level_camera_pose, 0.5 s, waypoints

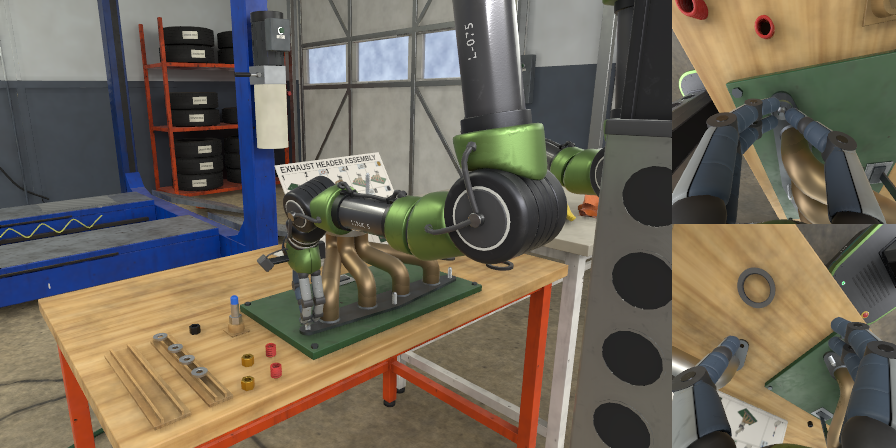R 388 322 1216, 0 100 0, -3 0 -100, 100, tips 0 -59 145, 12 58 147, -12 58 146. L -61 395 863, 3 100 3, -39 -1 92, 6, tips 0 10 146, 12 -13 147, -12 -14 147. Base. Camera 453, 0 25 97, 100 1 0
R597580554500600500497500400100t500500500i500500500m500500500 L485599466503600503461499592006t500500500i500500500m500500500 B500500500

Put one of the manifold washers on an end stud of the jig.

Ri500501500 L484596465504600502461500592035t500518500i500485500m500486499
